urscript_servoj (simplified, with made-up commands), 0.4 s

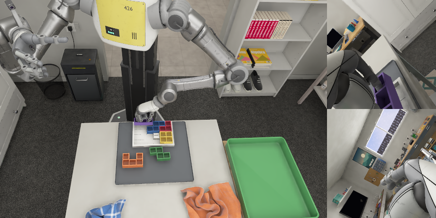R joints 43 28 -1 119 -114 55 -86, 557 -23 674, -2 99 14, 100 2 -4, 104, tips 9 -10 133, 25 112 135, 7 113 135, -11 113 131. L joints 0 59 -68 134 0 -37 11, 303 155 70, 20 -1 -98, -34 94 -8, 19, tips 15 -27 134, 17 -75 135, 7 -49 68, -11 -47 60. Torso joints 900. Base. Camera 976 371 1087, -61 -10 -79, -25 97 6
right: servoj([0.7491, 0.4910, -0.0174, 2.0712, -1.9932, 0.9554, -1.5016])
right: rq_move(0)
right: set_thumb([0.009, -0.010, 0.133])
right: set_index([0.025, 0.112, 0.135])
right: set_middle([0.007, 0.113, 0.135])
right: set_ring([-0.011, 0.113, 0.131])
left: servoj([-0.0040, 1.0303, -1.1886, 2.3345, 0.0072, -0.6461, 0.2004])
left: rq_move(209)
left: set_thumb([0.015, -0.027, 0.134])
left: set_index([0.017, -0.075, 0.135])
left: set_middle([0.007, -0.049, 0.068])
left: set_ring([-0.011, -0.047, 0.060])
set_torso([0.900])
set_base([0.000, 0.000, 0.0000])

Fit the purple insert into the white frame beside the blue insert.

left: servoj([-0.0149, 0.9997, -1.1874, 2.2808, -0.0047, -0.6283, 0.1953])
left: rq_move(246)
left: set_thumb([0.014, -0.043, 0.130])
left: set_index([0.018, -0.060, 0.131])
left: set_middle([0.007, -0.048, 0.068])
set_base([0.000, 0.000, 0.0004])
